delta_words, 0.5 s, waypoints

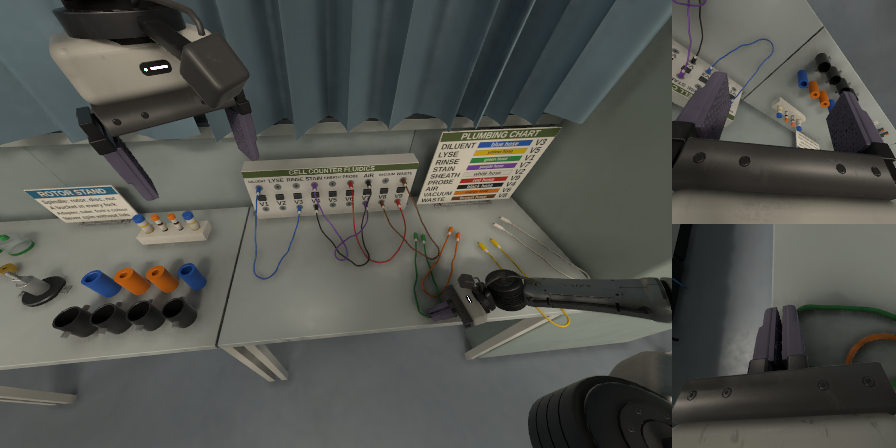R 257 584 217, -87 47 -16, -18 0 98, 3. L -143 129 207, 0 100 0, -76 0 -65, 94. Base. Camera 606, 0 74 67, 100 0 0

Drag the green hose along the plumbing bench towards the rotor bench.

R right 66 up 81 near 123 tipnear 3 ccw 21 tipleft 7 close 3 L right 0
